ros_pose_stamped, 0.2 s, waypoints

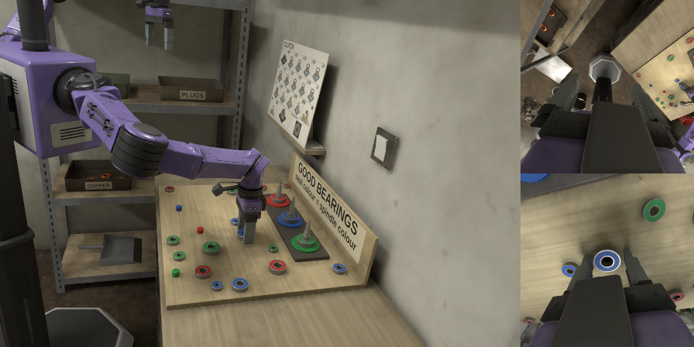R 319 -562 889, 0 0 -100, -59 -81 0, 59. L 492 51 1317, 0 0 -100, 0 -100 0, 94. Base. Camera -412 -1122 1481, 74 54 -40, 62 -78 11
right_pose: {position: {x: 0.3186, y: -0.5621, z: 0.8892}, orientation: {x: 0.951, y: -0.309, z: 0.001, w: 0.000}}
right_gripper: {position: 0.0585}
left_pose: {position: {x: 0.4918, y: 0.0506, z: 1.3166}, orientation: {x: 1.000, y: 0.000, z: 0.000, w: 0.000}}
left_gripper: {position: 0.0940}
base: {forward: 0.0000, left: 0.0000, turn_left: 0.000}

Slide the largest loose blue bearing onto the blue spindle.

right_pose: {position: {x: 0.3188, y: -0.5623, z: 0.8895}, orientation: {x: 0.951, y: -0.309, z: 0.000, w: 0.000}}
right_gripper: {position: 0.0354}
left_pose: {position: {x: 0.4920, y: 0.0505, z: 1.3164}, orientation: {x: 1.000, y: 0.000, z: 0.000, w: 0.000}}
